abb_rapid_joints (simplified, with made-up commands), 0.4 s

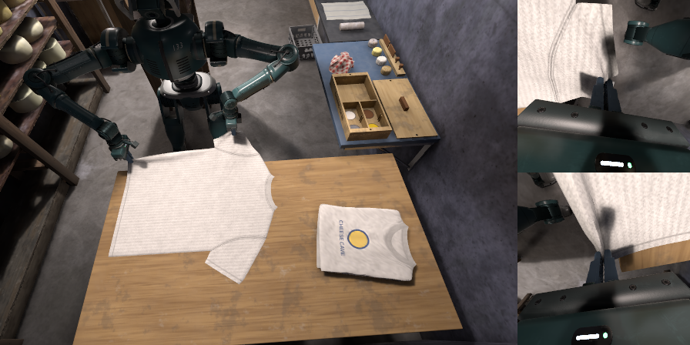R joints 98 54 -125 114 -98 62 -29, 392 -248 46, 0 0 -100, 100 -1 0, 4. L joints 96 67 -125 138 -110 69 -17, 283 247 62, 0 0 -100, -100 1 0, 4. Torso joints 404. Base. Camera 1139 335 1060, -52 1 -85, 7 100 -3
T_ROB_R: MoveAbsJ [97.9,54.1,-124.5,114.4,-97.9,62.3,-28.6], v10, fine, tool0;
T_ROB_R: g_MoveTo 4.5;
T_ROB_L: MoveAbsJ [96.5,67.4,-124.6,137.8,-110.4,69.0,-17.4], v10, fine, tool0;
T_ROB_L: g_MoveTo 3.5;
Set_torso [403.9];
Set_base [0.0,0.0,0.0];

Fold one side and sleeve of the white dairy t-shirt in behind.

T_ROB_R: MoveAbsJ [97.9,54.3,-124.6,114.9,-98.2,62.4,-28.2], v10, fine, tool0;
T_ROB_R: g_MoveTo 5.9;
T_ROB_L: MoveAbsJ [96.4,67.6,-124.6,138.1,-110.6,69.1,-17.2], v10, fine, tool0;
T_ROB_L: g_MoveTo 6.0;
